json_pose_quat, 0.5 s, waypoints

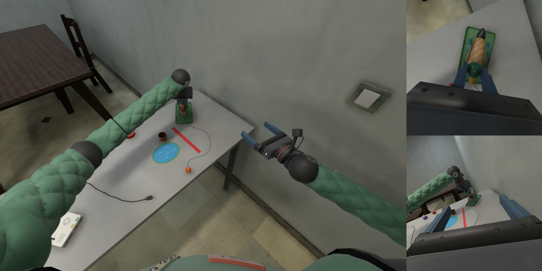R 577 -232 1056, 87 48 -7, 47 -87 -11, 110. L 934 72 913, 35 6 -94, 5 -100 -5, 30. Camera 139 -8 1551, 65 -3 -76, -5 -100 0
{"right": {"position": [0.577, -0.232, 1.056], "rotation": [0.205, -0.718, -0.143, -0.650], "gripper": 0.110}, "left": {"position": [0.934, 0.072, 0.913], "rotation": [0.027, -0.983, -0.023, -0.177], "gripper": 0.030}}

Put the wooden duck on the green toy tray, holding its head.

{"left": {"position": [0.935, 0.071, 0.897], "rotation": [0.027, -0.983, -0.022, -0.179], "gripper": 0.000}}
